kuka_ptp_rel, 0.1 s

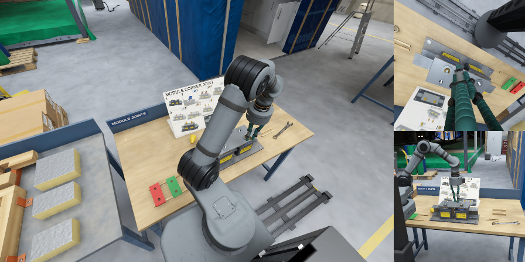R joints -5 77 29 101 -15 58 22, 332 -345 1003, 1 -1 -100, -94 34 -1, 17. Torso joints 806. Base. Camera 8 132 1637, 58 -31 -76, -47 -88 0

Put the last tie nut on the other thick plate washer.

PTP_REL {A1 -2.51, A2 0.53, A3 -1.88, A4 2.81, A5 0.45, A6 -1.11, A7 -1.21}
GRIP(9.9)
